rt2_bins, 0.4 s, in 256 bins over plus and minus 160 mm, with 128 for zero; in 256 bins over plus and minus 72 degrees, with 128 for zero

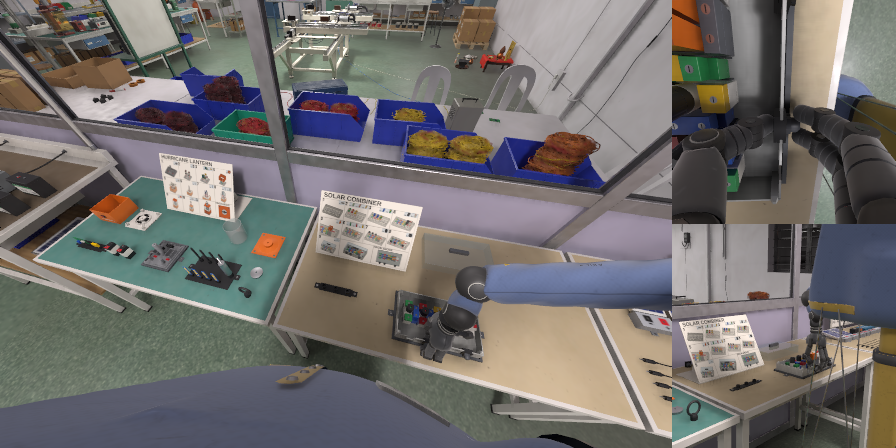R 387 -252 38, -5 0 -100, -100 3 5, 19, tips 0 -21 175, 15 20 177, -15 21 177. Base. Camera 130 12 906, 62 16 -77, 24 -97 0

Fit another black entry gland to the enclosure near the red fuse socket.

0 129 128 130 128 128 128 219 128 120 130 128 135 130 128 136 130 128 128 128
